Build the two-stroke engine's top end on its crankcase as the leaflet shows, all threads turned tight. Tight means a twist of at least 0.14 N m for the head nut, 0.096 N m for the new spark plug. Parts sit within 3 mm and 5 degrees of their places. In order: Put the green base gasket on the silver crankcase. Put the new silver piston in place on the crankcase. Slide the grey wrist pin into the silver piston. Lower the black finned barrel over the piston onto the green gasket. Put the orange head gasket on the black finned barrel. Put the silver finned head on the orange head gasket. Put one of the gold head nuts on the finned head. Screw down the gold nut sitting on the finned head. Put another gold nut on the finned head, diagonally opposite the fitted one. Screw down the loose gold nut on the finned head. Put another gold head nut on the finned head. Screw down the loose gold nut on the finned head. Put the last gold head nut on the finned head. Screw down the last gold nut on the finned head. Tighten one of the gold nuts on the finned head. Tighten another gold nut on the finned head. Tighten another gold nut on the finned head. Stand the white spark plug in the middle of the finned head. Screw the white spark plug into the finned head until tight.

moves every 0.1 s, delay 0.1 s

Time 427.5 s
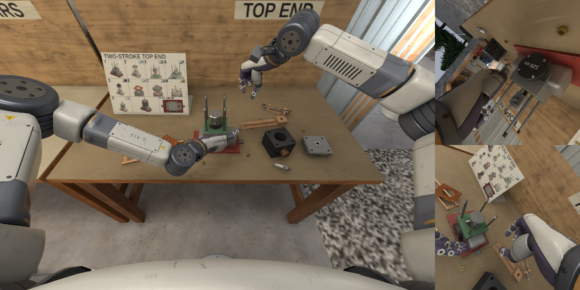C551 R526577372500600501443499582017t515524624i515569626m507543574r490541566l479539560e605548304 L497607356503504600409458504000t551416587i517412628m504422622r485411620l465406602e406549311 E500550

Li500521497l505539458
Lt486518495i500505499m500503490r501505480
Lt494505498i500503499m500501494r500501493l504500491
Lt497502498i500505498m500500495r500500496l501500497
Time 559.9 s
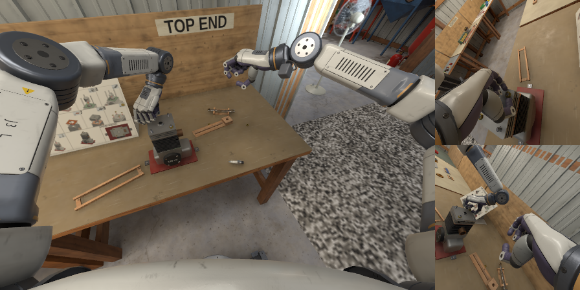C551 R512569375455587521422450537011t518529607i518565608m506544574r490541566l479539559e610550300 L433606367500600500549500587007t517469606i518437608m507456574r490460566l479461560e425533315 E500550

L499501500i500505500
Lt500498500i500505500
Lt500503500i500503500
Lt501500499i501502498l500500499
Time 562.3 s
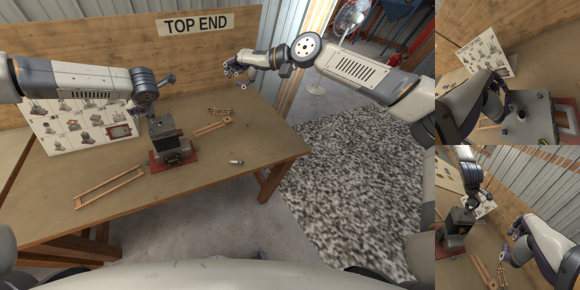C551 R512569375455587521422450537011t518529607i518565608m506544574r490541566l479539559e610550300 L432605367500600500560500420002t517465605i519442609m507455563r490458556l478458551e388530295 E500550

L501501501500558499500
L502501501500553500500e474509473
L502501500500544500500
L502501500500540499500
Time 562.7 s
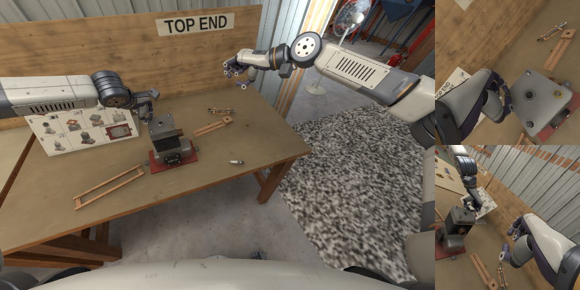C551 R512569375455587521422450537011t518529607i518565608m506544574r490541566l479539559e610550300 L432606367499600500490500401002t517465606i519442609m507455563r490458556l478458551e376535283 E500550

L502501500500537499500
L502501500500536499500t502495498i501509494r500499499
L502501500500535500500e497523502
L502501500499536500500e499534506
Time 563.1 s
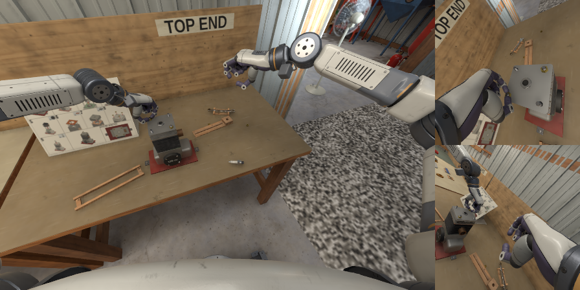C551 R512569375455587521422450537011t518529607i518565608m506544574r490541566l479539559e610550300 L432606368499600501442500418002t517466606i518442608m507455563r490457556l478458551e374540281 E500550

L502502500499540500500e503539510
Re500500500 L502502500499543499500e510538517
L502502499499548499500
L502502499499554500500i502508496
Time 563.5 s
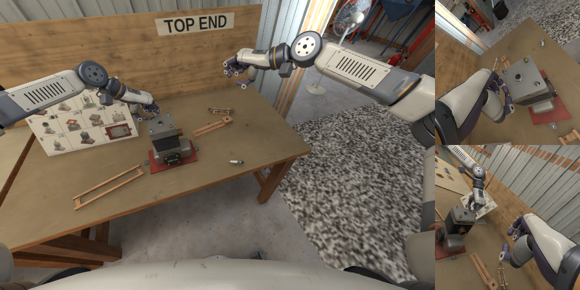C551 R512569375455587521422450537011t518529607i518565608m506544574r490541566l479539559e610549300 L433605368500600500406500466002t518466606i518442608m507455563r490457555l478458551e377553288 E500550

L502502499499543500500t501498499i501504498
L502502499499521499500t500501500i500499500
Lt500503500i499497500
Lt500505500i499495500
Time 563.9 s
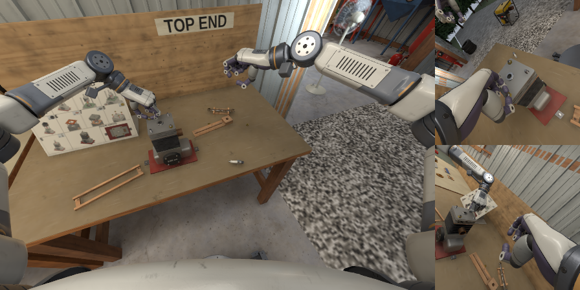C551 R512569375455587521422450537011t518529607i518565608m506544574r490541566l479539559e610549300 L433605368501600500400501504004t518467606i519441608m507455563r490457555l478458551e384556296 E500550

L500501499t500507502i499493500m500501504r500501502l500501501
Lt499503501m500502507r500502506l501502505
Lm500502508r500501505l500502504
Lt500498499m500500506r500501507l501502506
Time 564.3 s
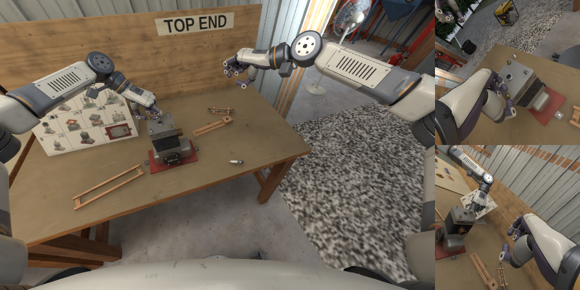C551 R512569375455587521422450537011t518529607i518565608m506544574r490541566l479539559e610549300 L433605368500600500400500503012t517473607i518435608m507457569r490459560l478460554e384556295 E500550

L499499500500483501500m500499504
L499497500500460501500m499499503r500501504l501501504e474493472
L498496499501450500500l500500502
L498497499501452499500m500500501
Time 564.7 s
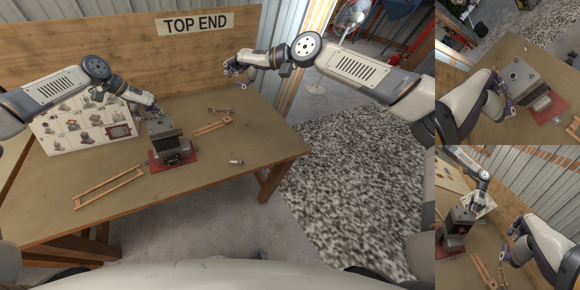C551 R512569375455587521422450537011t518529607i518565608m506544574r490541566l479539559e610550300 L433605368499600499405499469011t517471606i518434608m506456573r490460565l479461559e380555290 E500550

L499500499501456499500r500500501
L500500500500458499500e490480484
L501500500500459500500
L500499500500460500500
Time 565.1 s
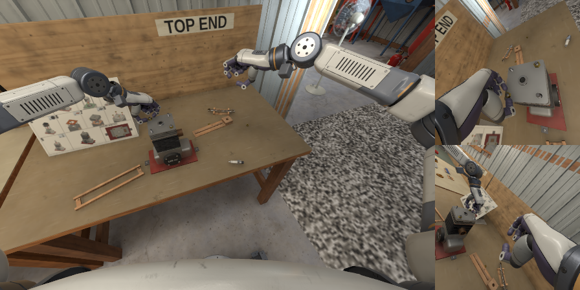C551 R512569375455587521422450537011t518529607i518565608m506544574r490541566l479539559e610549300 L432605367500600500446500416010t518471606i518434608m506456574r490460566l479461560e372547281 E500550

L500500499500459500500e502489502
L499500499500457500500
L500500500500456500500
L500500500500449500500e518496524
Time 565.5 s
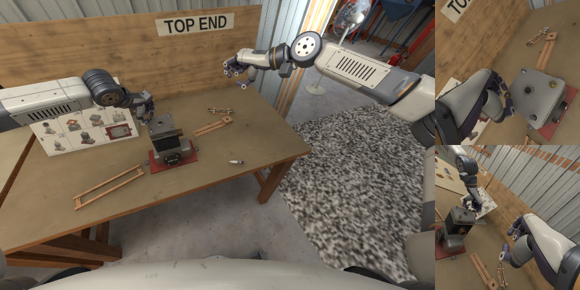C551 R512569375455587521422450537011t518529607i518565608m506544574r490541566l479539559e610549300 L432605367500600500502500400010t518471606i518434608m506456574r490460566l479461560e374545284 E500550

L500500500500443500500
L501500500500440501500e534494537
L501501499500440501500
L501500499500440501500e543501537
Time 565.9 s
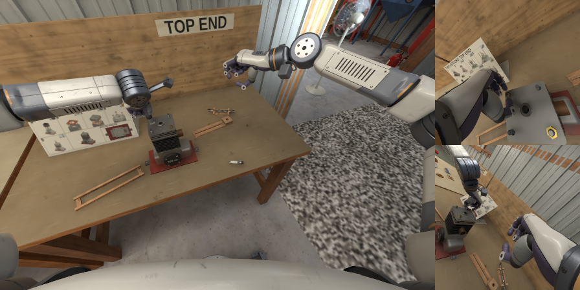C551 R512569375455587521422450537011t518529607i518565608m506544574r490541566l479539559e610549300 L432605367500600501574500433010t518471606i518434608m506456574r490460566l479461560e387543297 E500550

L502500499499439500500e545499534
L502501499498440500500e547487529
L502501499498440500500e550477525
L502500499499439500500e548478520
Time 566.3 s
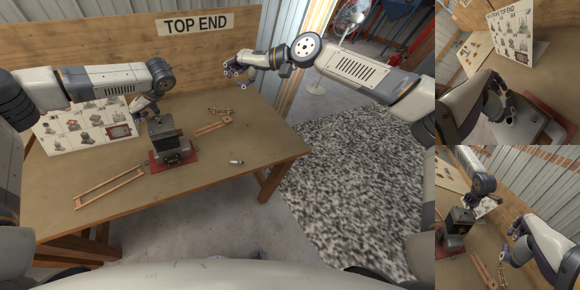C551 R512569375455587521422450537011t518529607i518565608m506544574r490541566l479539559e610549300 L433605366500600500599500512010t518471606i518434608m506456574r490460566l479461560e405539309 E500550

L502500500500443500500e538493515
L501500500500459500500e525500510
L500501500500475500500
L500501500500483500500e509503504
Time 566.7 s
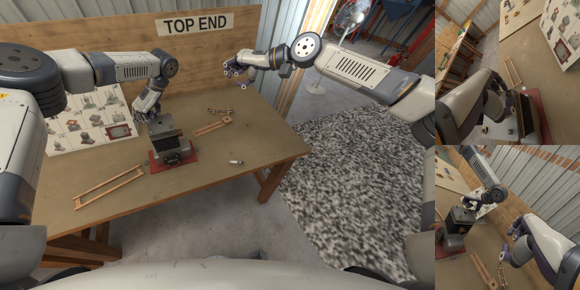C551 R512569375455587521422450537011t518529607i518565608m506544574r490541566l479539559e610549300 L433605366500600500574500567010t518471606i518434608m506456574r490460566l479461560e416537313 E500550

L500501500500485500500
L500501500500485500500
L501502500499485500500e514494503
L501502500499485500500t500499500i500502500e524481503
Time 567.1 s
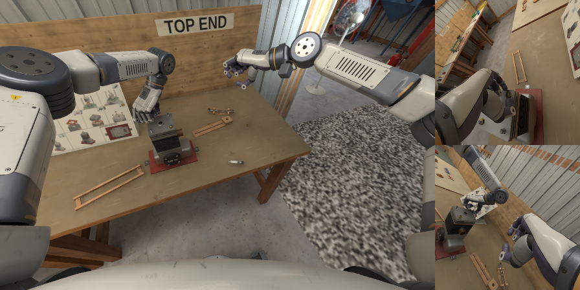C551 R512569375455587521422450537011t518529607i518565608m506544574r490541566l479539559e610549300 L433606366500600500560500580010t518471606i518434608m506456574r490460566l479461560e418539315 E500550

L500499501501488500500t500495500i500505500e520480501
L500499501501494500500
Li501505500
Li501505500
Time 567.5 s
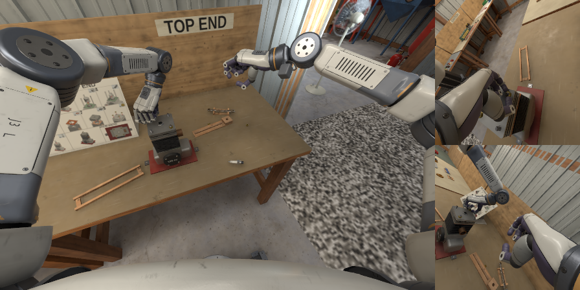C551 R512569375455587521422450537011t518529607i518565608m506544574r490541566l479539559e610549300 L433606367500600500548500588004t518467606i518439608m507456574r490460566l479461560e425533315 E500550

Lt500499500i501505500
Lt500502500i500501499
Lt500499498i500503497m500500499r500500499l500500499
Lt501495497i501505496m500500497r500500497l501500497
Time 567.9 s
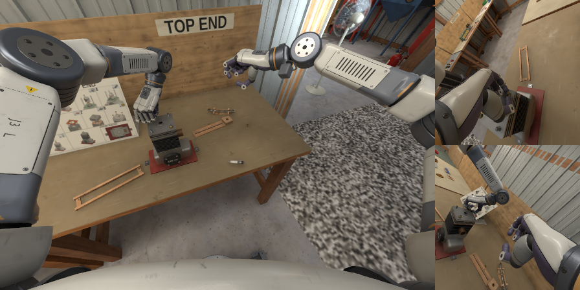C551 R512569375455587521422450537011t518529607i518565608m506544574r490541566l479539559e610549300 L433606367500600500549500587003t517467606i518442607m507456573r490460566l479461559e425533315 E500550

Lt501494497i501507496
Lt501494498i502508497m500500497r500500497
L500500500m500500497r500500497l501500497
Lm500500497
Lm500500497r500500497
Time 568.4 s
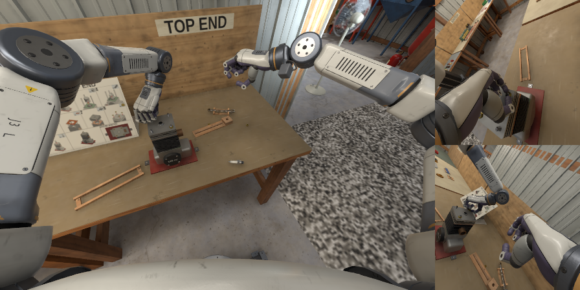C551 R512569375455587521422450537011t518529607i518565608m506544574r490541566l479539559e610549300 L433606367500600500549500587002t518466606i520442608m507456569r491460562l480461555e425533315 E500550

Lm500500497r500500497l500500498
hold
L500501501500505500500t500494497m500500497r499499498l500499498
L499501500500526500500
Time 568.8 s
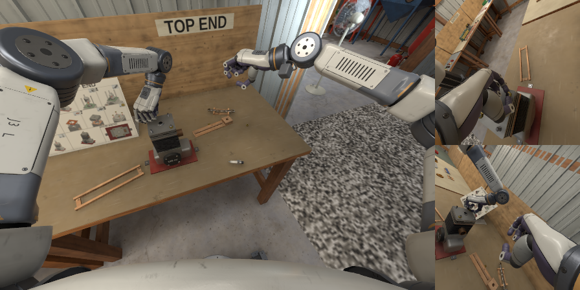C551 R512569375455587521422450537011t518529607i518565608m506544574r490541566l479539559e610549300 L433606367500600500549500587001t518466606i520442608m507456566r491460559l479461553e425533315 E500550

L498501500500547500500
L498501500499558500500m500499498r500499499l500499499e477482488
L498501500499559500500e464492486
L499501501500560500500e455500483
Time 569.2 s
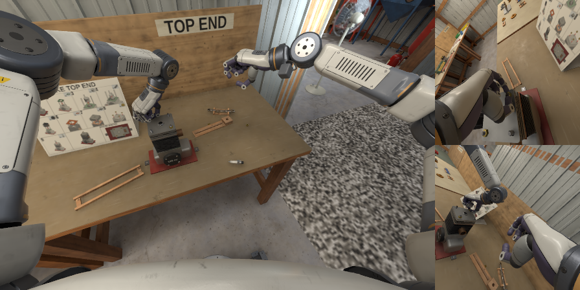C551 R512569375455587521422450537011t518529607i518565608m506544574r490541566l479539559e610549300 L433606366499600500592501540002t518466606i520442608m507455563r490459557l479459552e416526311 E500550

L499502501500559499500i500508495r500499499l500499499e452505480
L500501501500560499500e450508476
L500501502500559500500
L500501501500560500500r499498499e451511468
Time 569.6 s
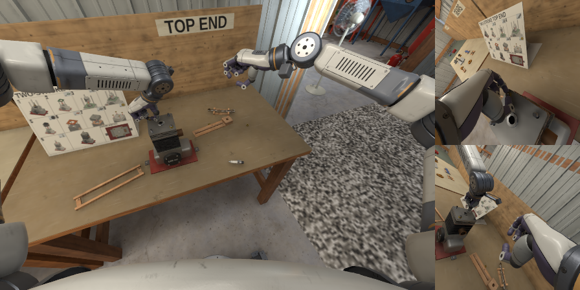C551 R512569375455587521422450537011t518529607i518565608m506544574r490541566l479539559e610549300 L432606367500600500590500457002t518466606i518442608m507455563r490458556l478458551e396528301 E500550

L501501501500559500500
L501501501500560500500
L502501501500558500500
L502501501500550499500e476508474
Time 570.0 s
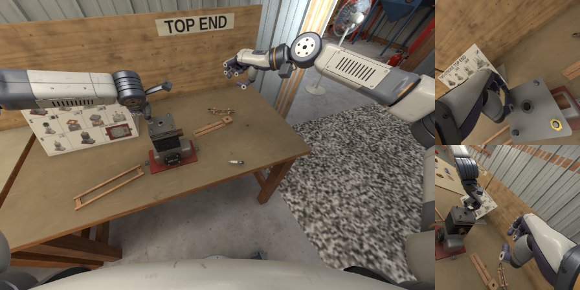C551 R512569375455587521422450537011t518529607i518565608m506544574r490541566l479539559e610549300 L432606367500600500528500404002t517466606i518442608m507455563r490457556l478458551e380533287 E500550

L502501500500543499500
L502501500500539499500
L502501500500537500500
L502500500500535500500
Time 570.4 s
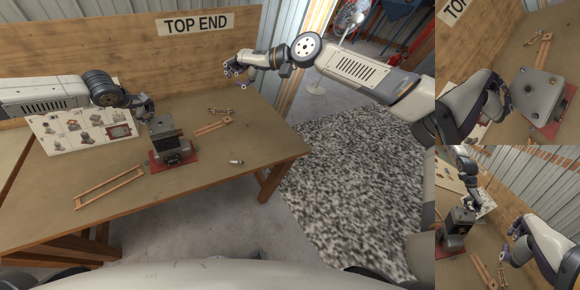C551 R512569375455587521422450537011t518529607i518565608m506544574r490541566l479539559e610549300 L432606367500600500474500403002t517466606i518442608m507455563r490457556l478458551e375535282 E500550

L502500500500534499500e496524501
L502500500499535499500e498535505
L502501500499540500500e504541512
Re500500500 L502501500499543500500e511537518
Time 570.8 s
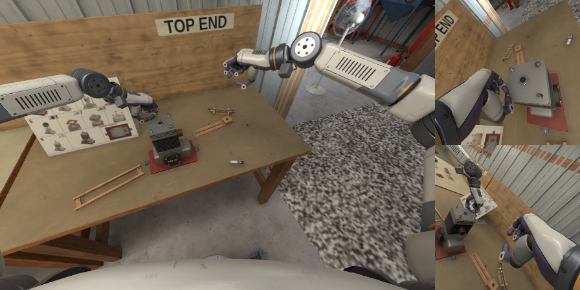C551 R512569375455587521422450537011t518529607i518565608m506544574r490541566l479539559e610549300 L432606368500600500431500428002t517466606i518442608m507455563r490457556l478458551e373544282 E500550

L502501500500549500500
L502501499500554500500t501495498i501507496
L502501499500540499500t501498499i501503498
L502501499500520499500t500501500i500499500
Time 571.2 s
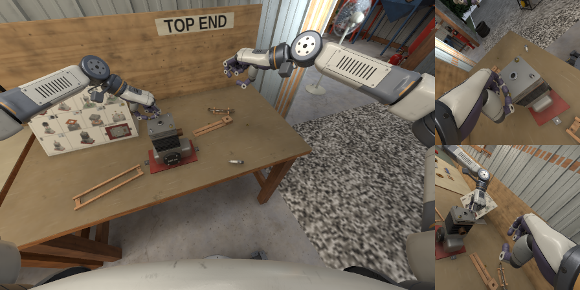C551 R512569375455587521422450537011t518529607i518565608m506544574r490541566l479539559e610549300 L433605368500600500400500495002t517466606i518443608m507455563r490457556l478458551e383556294 E500550

Lt500503501i500497500
Lt499505501i499495500
Lt500506500i499493500m500501504r500502504l500501503
L500500501i499495500m500501506r500501503
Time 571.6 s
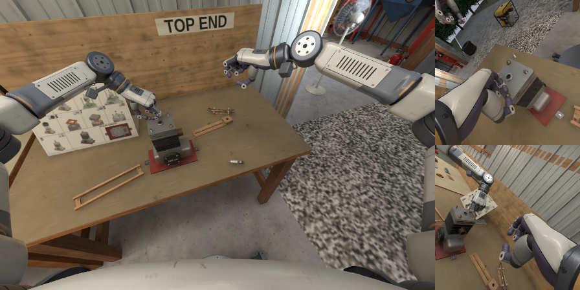C551 R512568375455587521422450537011t518529607i518565608m506544574r490541566l479539559e610549300 L433605368501600500400501504008t517470607i518439608m507455563r490457556l478458551e384556296 E500550

Lt500500499m500500506r500502507l501502506
L499500500500498501500m500500506r500500504l500501503
L499499500500482501500m500500506r500500504l500500503
L498497500500461500500r500500502l500500502e475492474
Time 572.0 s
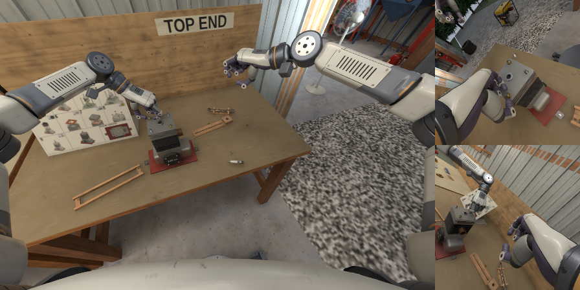C551 R512569375455587521422450537011t518529607i518565608m506544574r490541566l479539559e610549300 L433605368500600500400500501011t517472606i517435608m507456571r490459562l478460556e382556294 E500550

L498497499500451500500r500500502
L498498498500451499500
L500499499501455499500r500500501l501500501
L500499500501457499500r500501501
